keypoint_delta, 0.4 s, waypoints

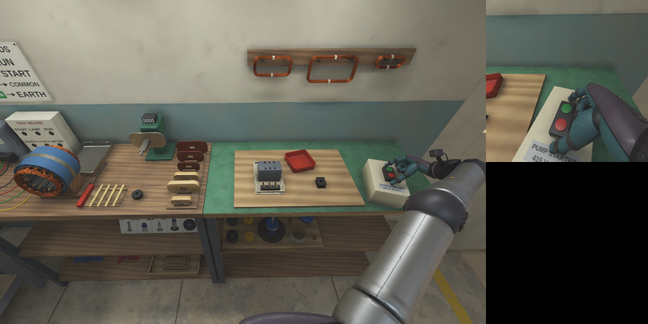R 586 634 600, -58 80 15, 25 0 97, 60, tips 15 -4 124, 15 98 126, 6 43 74, -10 40 66, -22 39 59. Camera 731, 0 69 72, 100 0 0

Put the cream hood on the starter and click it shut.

R500500500507500527493500473t500512500i501488500m500500500r500500500l500500500
